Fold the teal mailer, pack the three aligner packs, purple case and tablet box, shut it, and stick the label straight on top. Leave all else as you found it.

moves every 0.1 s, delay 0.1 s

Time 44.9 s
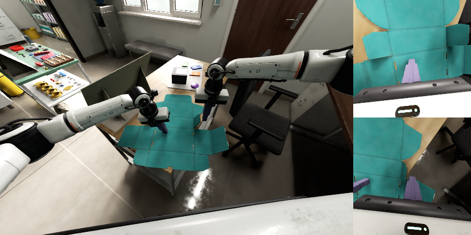C550 R536619345500600499600500492000e593528303 L486632335526596511596474493000e409564282 E493550

R490503501501500502500
R483501502501500512500
R478501502502500521500
R474503503502500520500
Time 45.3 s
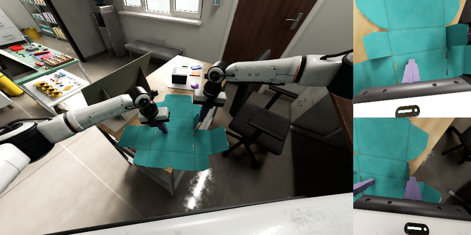C550 R531621346488599501599512492000e594531303 L486632335526596511596474493000e410564282 E493550

R471506504501500514500
R472512504501500511500
R476517503501500510500
R483520502501500507500
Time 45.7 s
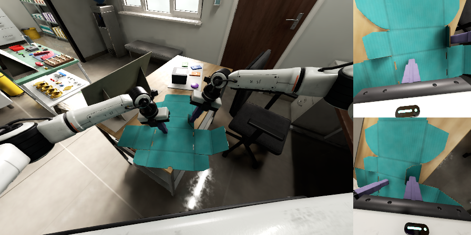C550 R520624347469595502595531492000e597537301 L486632335526596511596474493000e410564282 E493550

R488520501500500504500e493510503
R493515501
R499505500500500499500
R507485500500500495500
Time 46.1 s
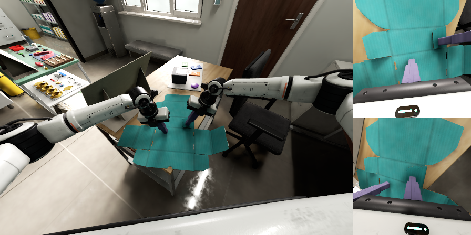C550 R515631347463593503592537492000e595542302 L486632335526596511596474493000e409564282 E493550

R517468499499500490500
R530464498498500485500
R539470497498500483500
R528483499499500488500
